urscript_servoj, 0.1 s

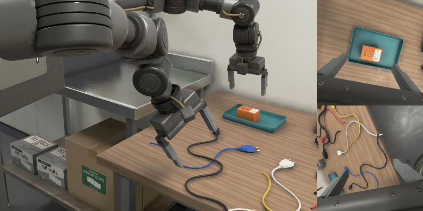R joints 103 -8 -106 95 -55 -15 -139, 514 147 152, 37 36 -85, -38 -78 -50, 110. L joints 106 61 -120 62 -74 1 -12, 529 683 128, 9 23 -97, 97 -23 4, 110. Torso joints 710. Base. Camera 734 -580 547, -37 85 -37, 91 41 3
servoj([1.8020, -0.1417, -1.8545, 1.6569, -0.9524, -0.2705, -2.4242]) # right
rq_move(1) # right
servoj([1.8502, 1.0582, -2.0957, 1.0793, -1.2973, 0.0153, -0.2106]) # left
rq_move(1) # left
set_torso([0.710])
set_base([0.000, 0.000, 0.0000])

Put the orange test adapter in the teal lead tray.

servoj([1.8027, -0.1429, -1.8543, 1.6573, -0.9536, -0.2711, -2.4225]) # right
servoj([1.8579, 1.0636, -2.0937, 1.0902, -1.3048, 0.0079, -0.2069]) # left
set_base([0.000, 0.000, 0.0001])
